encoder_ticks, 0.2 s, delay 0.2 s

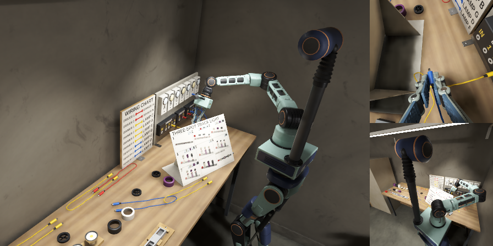R joints 46 79 83 94 -58 66 -58, 548 124 172, -5 43 -90, 99 16 2, 10. Torso joints 425. Base. Camera -395 1399 1036, 55 -69 -48, -74 -67 10
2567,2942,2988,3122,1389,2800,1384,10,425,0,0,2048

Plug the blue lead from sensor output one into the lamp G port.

2719,3019,3049,3134,1472,2725,1365,0,425,0,0,2048
